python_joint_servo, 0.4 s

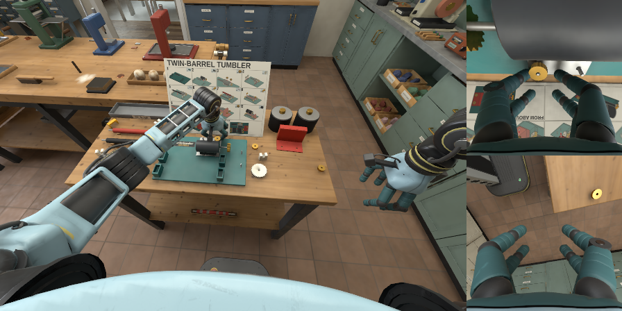R joints 94 95 -90 134 -88 93 -129, 332 -343 174, 0 0 -100, 98 -21 0, 52, tips 19 -34 131, 19 34 131, -19 34 131, -19 -34 131. L joints 55 14 -52 64 -141 83 127, 624 118 40, 27 0 -96, -1 100 0, 33, tips 19 22 131, 19 -27 132, -19 -22 131, -19 21 131. Torso joints 772. Base. Camera 128 3 582, 58 5 -81, 8 -100 0
right.servo_j([1.641, 1.658, -1.578, 2.342, -1.534, 1.617, -2.250])
right.gripper.move(0.052)
right.move_thumb(0.019, -0.034, 0.131)
right.move_index(0.019, 0.034, 0.131)
right.move_middle(-0.019, 0.034, 0.131)
right.move_ring(-0.019, -0.034, 0.131)
left.servo_j([0.964, 0.249, -0.915, 1.120, -2.468, 1.454, 2.209])
left.gripper.move(0.033)
left.move_thumb(0.019, 0.022, 0.131)
left.move_index(0.019, -0.027, 0.132)
left.move_middle(-0.019, -0.022, 0.131)
left.move_ring(-0.019, 0.021, 0.131)
torso.move(0.772)
base.move(0.000, 0.000, 0.000)

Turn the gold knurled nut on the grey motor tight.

right.servo_j([1.640, 1.653, -1.580, 2.334, -1.535, 1.616, -2.253])
right.move_thumb(0.019, -0.034, 0.130)
left.servo_j([1.023, 0.144, -0.933, 0.945, -2.475, 1.410, 2.183])
left.gripper.move(0.026)
left.move_index(0.019, -0.022, 0.131)
left.move_ring(-0.019, 0.022, 0.131)
base.move(0.000, 0.000, 0.001)
